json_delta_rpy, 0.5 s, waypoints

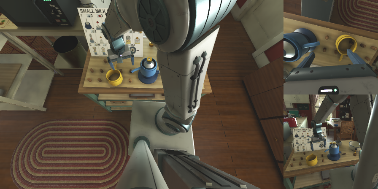R 361 287 169, 0 -1 -100, -34 94 -1, 110. Base. Head 3 69. Camera -21 154 678, 36 2 -93, 5 -100 0

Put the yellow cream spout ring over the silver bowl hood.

{"arm": {"position": {"x": -9.6, "y": 46.1, "z": -21.9}, "rotation": {"roll": 0.4, "pitch": 0.3, "yaw": 47.9}}}
